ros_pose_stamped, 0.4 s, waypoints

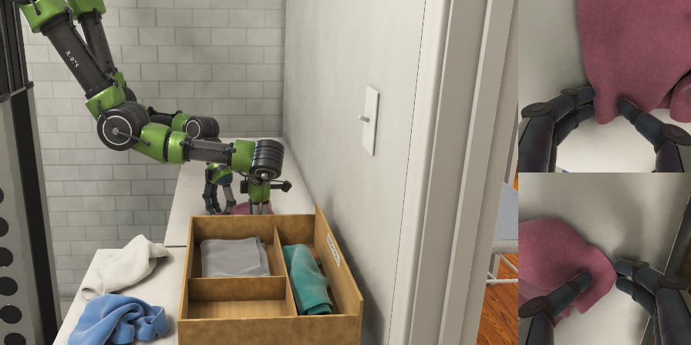R 580 -213 20, -2 13 -99, 18 -98 -14, 25, tips 0 -22 146, 12 20 147, -12 20 147. L 485 -120 19, 2 -3 -100, 62 -78 3, 23, tips 0 22 145, 12 -19 147, -12 -18 147. Base. Camera 494 -1484 602, 7 94 -32, 100 -7 1
right_pose: {position: {x: 0.5797, y: -0.2132, z: 0.0201}, orientation: {x: -0.994, y: -0.089, z: 0.006, w: 0.068}}
right_gripper: {position: 0.0247}
right_thumb: {thumb_x: 0.0000, thumb_y: -0.0221, thumb_z: 0.1461}
right_index: {index_x: 0.0115, index_y: 0.0196, index_z: 0.1469}
right_middle: {middle_x: -0.0115, middle_y: 0.0197, middle_z: 0.1469}
left_pose: {position: {x: 0.4853, y: -0.1200, z: 0.0189}, orientation: {x: 0.944, y: 0.330, z: 0.004, w: 0.016}}
left_gripper: {position: 0.0234}
left_thumb: {thumb_x: 0.0000, thumb_y: 0.0220, thumb_z: 0.1455}
left_index: {index_x: 0.0115, index_y: -0.0191, index_z: 0.1468}
left_middle: {middle_x: -0.0115, middle_y: -0.0180, middle_z: 0.1470}
base: {forward: 0.0000, left: 0.0000, turn_left: 0.000}

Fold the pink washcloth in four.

right_pose: {position: {x: 0.5794, y: -0.2102, z: 0.0172}, orientation: {x: -0.994, y: -0.088, z: 0.007, w: 0.066}}
right_gripper: {position: 0.0163}
right_thumb: {thumb_x: 0.0000, thumb_y: -0.0218, thumb_z: 0.1461}
right_index: {index_x: 0.0115, index_y: 0.0111, index_z: 0.1469}
right_middle: {middle_x: -0.0115, middle_y: 0.0107, middle_z: 0.1469}
left_pose: {position: {x: 0.4879, y: -0.1236, z: 0.0150}, orientation: {x: 0.944, y: 0.330, z: 0.003, w: 0.012}}
left_gripper: {position: 0.0077}
left_thumb: {thumb_x: 0.0000, thumb_y: 0.0146, thumb_z: 0.1454}
left_index: {index_x: 0.0115, index_y: -0.0097, index_z: 0.1469}
left_middle: {middle_x: -0.0115, middle_y: -0.0087, middle_z: 0.1471}
